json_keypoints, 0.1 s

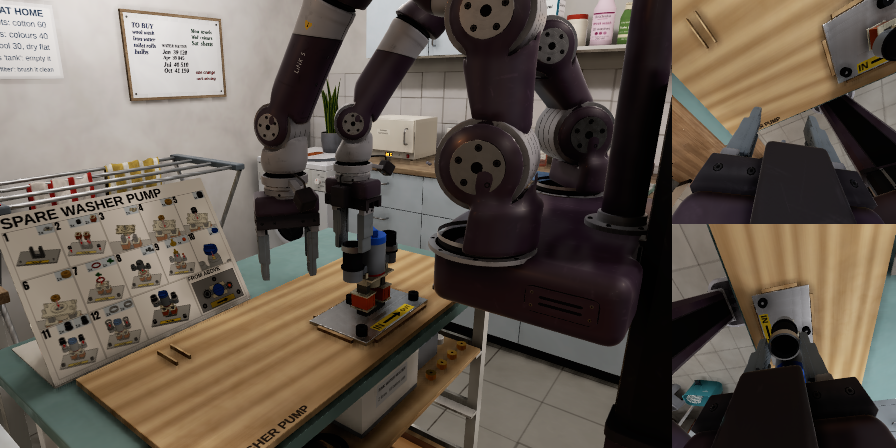R 363 58 184, 0 0 -100, 100 0 0, 43. L 351 241 194, 0 0 -100, -61 -79 0, 63. Base. Camera -159 744 482, 61 -74 -29, -77 -63 -1
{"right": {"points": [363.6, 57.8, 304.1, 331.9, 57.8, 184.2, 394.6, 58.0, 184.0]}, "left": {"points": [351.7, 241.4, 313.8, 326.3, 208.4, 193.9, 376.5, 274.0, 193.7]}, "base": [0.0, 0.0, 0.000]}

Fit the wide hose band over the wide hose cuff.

{"right": {"points": [364.0, 57.7, 300.7, 338.7, 57.7, 180.8, 388.5, 57.9, 180.6]}, "left": {"points": [351.9, 241.3, 313.7, 326.5, 208.4, 193.8, 376.7, 274.0, 193.7]}, "base": [-0.1, 0.0, 0.000]}
